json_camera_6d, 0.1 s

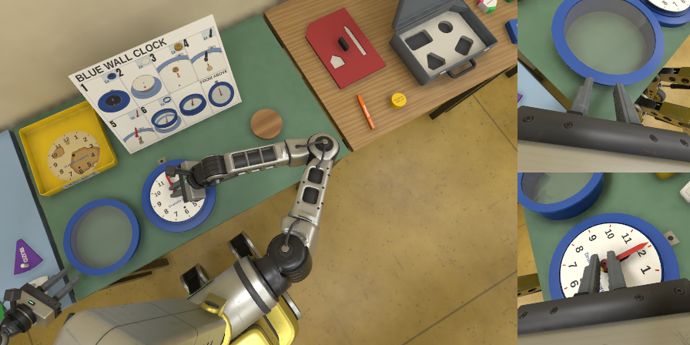R -259 58 908, -69 33 64, -25 -94 23, 12. L -541 298 843, 33 -44 83, 89 45 -11, 32. Base. Camera 961, 0 -24 -97
{"right": {"position": [-0.259, 0.058, 0.908], "rotation": [-0.682, 0.002, -0.732, -0.245, -0.943, 0.226], "gripper": 0.012}, "left": {"position": [-0.541, 0.298, 0.843], "rotation": [0.327, -0.776, -0.540, 0.886, 0.451, -0.110], "gripper": 0.032}, "base": [0.000, 0.000, 0.000]}

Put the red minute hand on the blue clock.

{"right": {"position": [-0.259, 0.059, 0.910], "rotation": [-0.682, 0.001, -0.731, -0.244, -0.943, 0.226], "gripper": 0.000}, "left": {"position": [-0.541, 0.298, 0.842], "rotation": [0.328, -0.776, -0.540, 0.886, 0.451, -0.110], "gripper": 0.032}, "base": [0.000, 0.000, 0.000]}
